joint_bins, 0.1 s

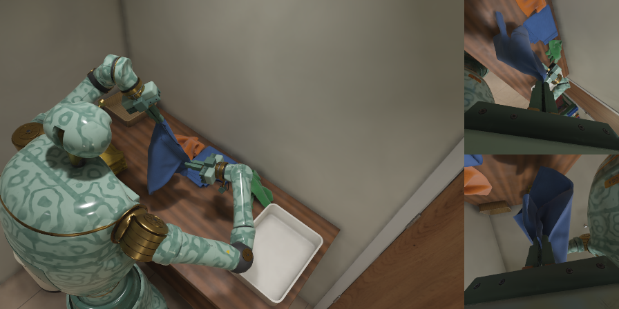R joints 52 41 -47 100 150 -81 -47, 430 -67 249, -26 93 -25, -96 -27 -1, 4. L joints 101 16 -44 119 147 -143 -158, 373 17 463, 32 -39 -86, 64 -59 50, 3. Torso joints 319. Base. Camera -179 -615 1249, 57 34 -75, 61 -78 10

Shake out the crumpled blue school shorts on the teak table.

132 128 126 127 128 125 130 14 130 128 126 128 127 130 133 0 128 128 128 128
